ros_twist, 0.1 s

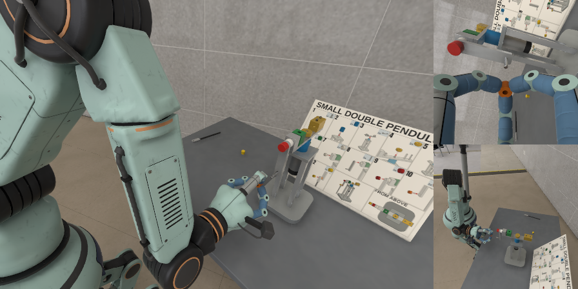R 369 -306 194, 100 0 0, 0 25 -97, 11, tips 0 -14 131, 11 7 131, -11 6 131. Base. Camera 38 -462 529, 61 56 -56, 69 -72 4

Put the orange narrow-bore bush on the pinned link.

twist: {linear: {x: 0.077, y: -0.009, z: 0.001}, angular: {x: 0.00, y: 0.01, z: -0.04}}
gripper: {position: 0.000}
thumb: {thumb_x: 0.000, thumb_y: -0.016, thumb_z: 0.019}
index: {index_x: 0.000, index_y: 0.000, index_z: 0.000}
middle: {middle_x: 0.015, middle_y: 0.007, middle_z: -0.010}
cmd_vel: {linear: {x: 0.000, y: 0.000}, angular: {z: 0.00}}
